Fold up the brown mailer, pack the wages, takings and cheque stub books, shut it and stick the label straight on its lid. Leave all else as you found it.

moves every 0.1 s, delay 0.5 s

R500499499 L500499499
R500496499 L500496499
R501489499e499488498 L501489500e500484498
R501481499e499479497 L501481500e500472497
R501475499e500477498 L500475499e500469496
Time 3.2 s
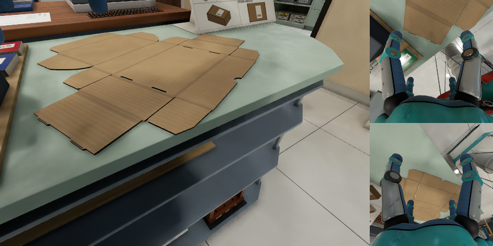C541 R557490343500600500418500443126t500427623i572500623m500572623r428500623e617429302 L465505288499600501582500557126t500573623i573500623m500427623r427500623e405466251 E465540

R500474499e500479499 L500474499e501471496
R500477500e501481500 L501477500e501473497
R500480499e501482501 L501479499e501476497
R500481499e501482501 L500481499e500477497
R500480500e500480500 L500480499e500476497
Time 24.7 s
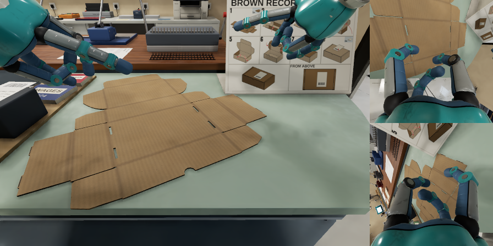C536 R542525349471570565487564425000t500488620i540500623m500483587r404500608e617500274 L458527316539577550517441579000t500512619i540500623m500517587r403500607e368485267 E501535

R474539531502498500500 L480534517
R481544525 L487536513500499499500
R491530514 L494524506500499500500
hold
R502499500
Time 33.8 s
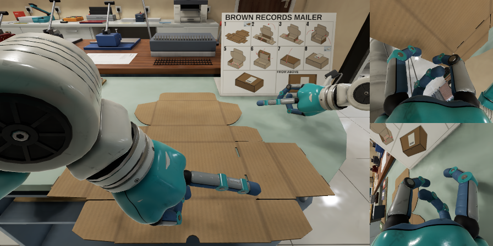C536 R573569371462551578508585448000t500488620i539500623m500483587r404500608e612519264 L502564283542589517500481598000t500512619i534500623m500517587r403500607e418544248 E501535

R498499499 L499515501
R485499498502499502500 L500509500
R469499498503497504500e486511500
R460499499503495504500 L500499500
R459500499503495504500
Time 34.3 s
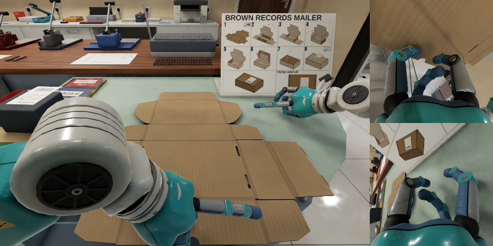C536 R574571374463549578509586450000t500488620i539500623m500483587r404500608e610519265 L503575283542589516500483599000t500512619i533500622m500517587r403500607e417545245 E501535

R460500498504496504500
R462500498504496504500 L500498500
R475499499r498500499 L500490498
Rr497500498 L500480497
R500497499r497500498 L499470499502498502500
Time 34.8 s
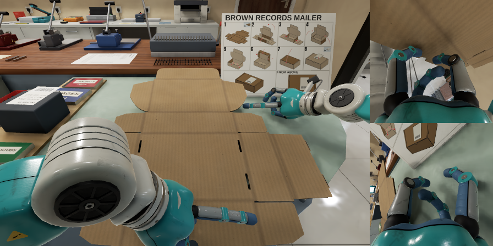C536 R560571373456544578507588454000t500488620i539500623m500483587r404500608e603524266 L503578283542589516500483599000t500512619i532500622m500517587r403500607e417546245 E501535

Rr499500499 L498464504505496506500e508493522
R500498499r502500501 L496467511510492512500e509483540
L494474517514488517500e512475550
L493482519516486518500e516468552
L493488520517486519500e520462552
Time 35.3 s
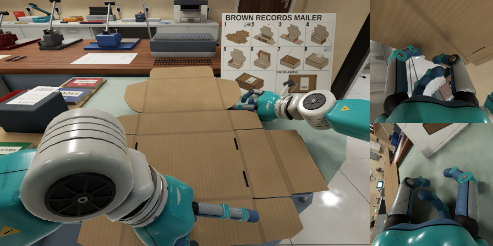C536 R546572373451539578505591458000t500488620i539500623m500483587r402500606e597526267 L503573283542589516500482598000t500512619i533500623m500517587r403500607e418545247 E501535

L492493520516486519500e525462545
L492496520516486519500e529463537
L493499519516487518500e535451538
L494502518515487517500e542440536
L492509519515486517500e546452521
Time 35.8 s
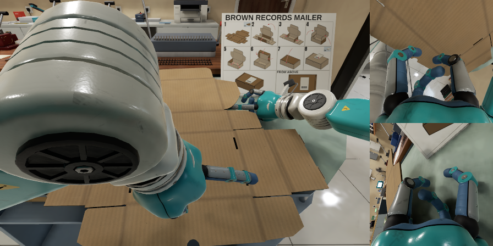C536 R547572373451539578505590458000t500488620i539500623m500483587r406500611e597526267 L499558293508588546488455588000t500512619i534500623m500517587r403500607e425530272 E501535

L492518519515487517500e545476502
R499497500502499501500 L495520512510491512500e533492494
R499497500504498501500 L498518504e519497495
R499497500506497501500 L499517500e511498497
R500496500507497501500 L500515499500500500500e510498497
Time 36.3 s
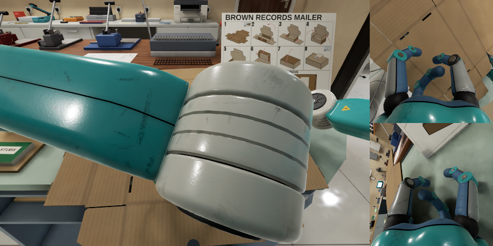C536 R547571373451539578505590458000t500488620i539500623m500483587r407500611e597526267 L494558303469569566488429569000t500512619i534500623m500517587r403500607e446504290 E501535

R500497500506498501500 L500513499e509499497
R500496500506498501500 L500511499r502500501e507500497
R499496501506498502500 L500512498r503500502e506502496
R499496501506498502500 L500514498r504500503e507504495
R499496501504498501500 L500512498r505500503e507504495
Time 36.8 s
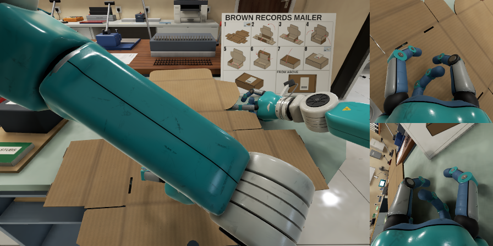C536 R546571373447533578505593464000t500488620i539500623m500483587r407500611e591531264 L492568308453555569492419559000t500512619i534500623m500517587r403500607e458502288 E501535

R499497501502499501500 Lr504500503
Lr502500502
L498506498r499500500
Lr499500499
R491497500498495500500 Lr499500499
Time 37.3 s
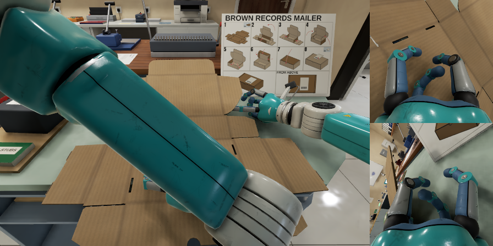C536 R545569374443522579504597476000t500488620i539500623m500483587r408500612e585534263 L493573308456555571488418556000t500512619i534500623m500517587r404500608e460501287 E501535

R480495499496489500500 Lr501500500
R478492494495485498500 Lr502500501
R482490488494483496500
R486488483494485494500 Lr501500500
R488485480495487492500 Lr499500499
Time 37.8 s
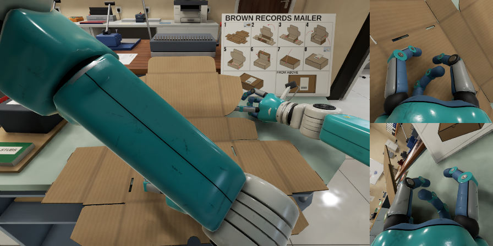C536 R545569374442521579504597477000t500488620i539500623m500483587r409500613e584533265 L492574308456555571487418556000t500512619i534500623m500517587r403500607e460501287 E501535

R492486476495490492500 Lr497500498
R496489474496494493500 Lr496500497
R499493472497497493500 Lr496500497
R501496471497499493500 Lr499500498
R502501473497500494500 Lr501500500
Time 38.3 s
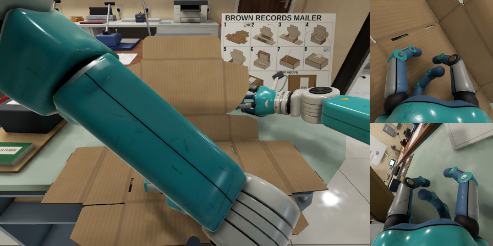C536 R535565368426533558519594471000t500488620i539500623m500483587r409500613e592527268 L493573308456555571487418556000t500512619i534500623m500517587r404500608e460501287 E501535

R502503475498501495500
R502505479499501495500
R502506482499501496500
R502504488 Lr499500499
R501501495500500499500
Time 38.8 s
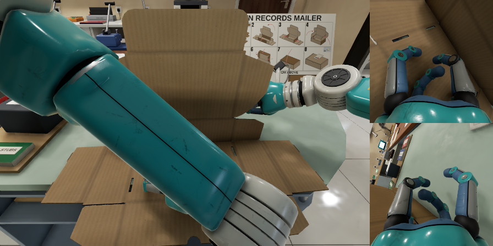C536 R534561354427546551534588467000t500488620i539500623m500483587r410500614e608524262 L492574309456555571487418556000t500512619i534500623m500517587r402500607e460501287 E501535

hold
hold
hold
hold
hold
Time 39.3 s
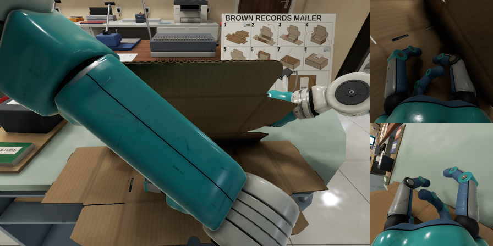C536 R536563345431552551538586465000t500488620i539500623m500483587r411500615e613524258 L492574309456555571487418556000t500512619i534500623m500517587r403500608e460501287 E501535

R500500500
R499497512501498502500
R497492530503497506500
R497493543504498509500
R499501544504500510500
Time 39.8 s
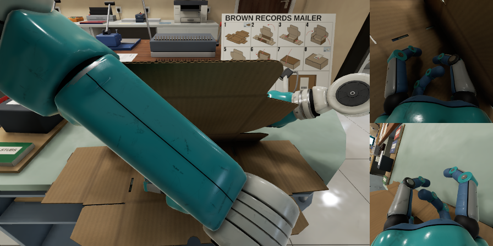C536 R536563345432552551538585464000t500488620i539500623m500483587r411500615e613523258 L492574309456555571487418556000t500512619i534500623m500517587r403500608e460501287 E501535

R504510539505506511500
R511517533505513512500
R524516519501516504500
R536509505495516494500
R535502498492512490500
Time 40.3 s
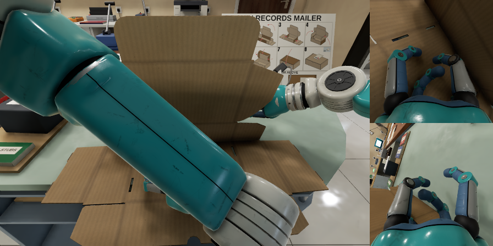C536 R534562358426543551530590468000t500488620i539500623m500483587r407500612e600525266 L492574309455555571487418556000t500512619i534500623m500517587r403500607e460501287 E501535

R523500495492509490500
R515499494492507491500
R515500493491507491500e521479505
R517501493489508489500e513490500
R519501492488510487500e507496499
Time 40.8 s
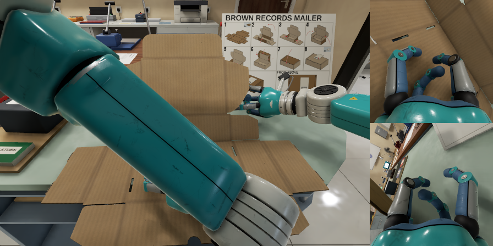C535 R547568369439542568519590461000t500488620i539500623m500483587r407500611e600525267 L492574309455555571487418556000t500512619i534500623m500517587r403500608e460501287 E501535

R521500492486512486500
R521500491485512484500
R520501491484511484500
R519502490484511484500
R516503489483511484500
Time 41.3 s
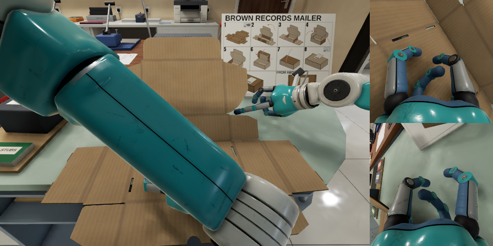C535 R556569366458562566529579445000t500488620i539500623m500483587r406500611e611516268 L492573309455555571487418556000t500512619i534500623m500517587r403500607e460501287 E501535

R513503488482511485500
R508502491487507490500
R504500496494503496500
hold
hold
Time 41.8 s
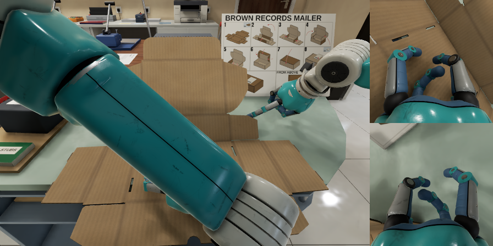C535 R568570360494586551533550420000t500488620i539500623m500483587r406500611e609511273 L492574309455555571487418556000t500512619i534500623m500517587r403500607e460501287 E501535

hold
R500500500
hold
R500501500
hold
